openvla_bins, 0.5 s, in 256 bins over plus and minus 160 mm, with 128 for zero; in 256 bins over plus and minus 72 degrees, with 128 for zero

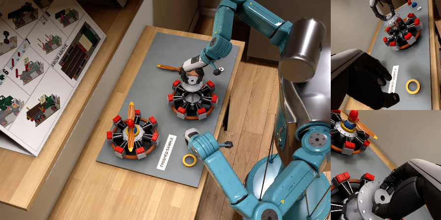R 112 -122 1613, 7 59 81, -98 -12 17, 30, tips 15 24 125, 21 69 125, 4 70 126. L 107 141 1393, 7 59 81, 38 73 -57, 28, tips 15 -26 125, 21 -69 126, 4 -69 126. Base. Camera 1427, -7 -59 -81

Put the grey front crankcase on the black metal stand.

128 133 136 129 128 128 41 128 128 128 128 128 128 128 128 128 128 128 128 128 128 128 75 128 128 128 128 128 128 128 128 128 128 128 128
